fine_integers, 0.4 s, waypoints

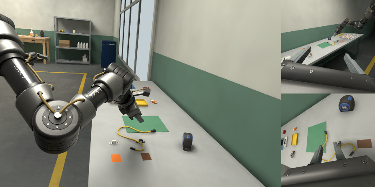R 421 -608 131, 67 -17 -73, -61 -69 -40, 35. L 529 121 255, -1 -100 -7, -94 3 -35, 110. Camera -288 -905 468, 88 37 -29, 41 -91 9
42132,-60757,13101,-25398,11753,-10945,3483,52928,12057,25503,10551,-15285,14177,11000

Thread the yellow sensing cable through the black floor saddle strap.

40014,-62324,8650,-25815,16099,-7251,3483,52904,12055,25506,10549,-15285,14175,11000
